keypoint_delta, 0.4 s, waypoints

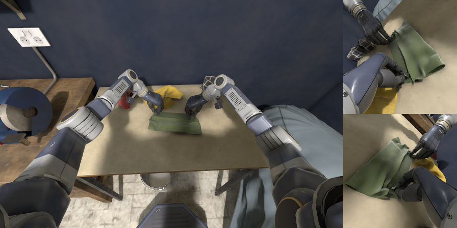R 118 584 481, 0 100 0, -100 0 7, 0, tips 15 46 123, 21 62 125, 4 59 126, -13 54 122, -28 56 110. L -85 584 501, 1 100 -1, -100 1 8, 0, tips 15 -44 124, 21 -58 127, 4 -56 126, -12 -48 121, -27 -49 109. Base. Head -3 50. Camera 1402, 0 77 64, 100 0 0

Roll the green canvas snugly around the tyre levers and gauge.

R503479502500500500500500500t502517492i500490497m501492497r500500500l500500500 L496480502499499500499500500t502479491i499518493m500506498r500500500l500500500 B500500500
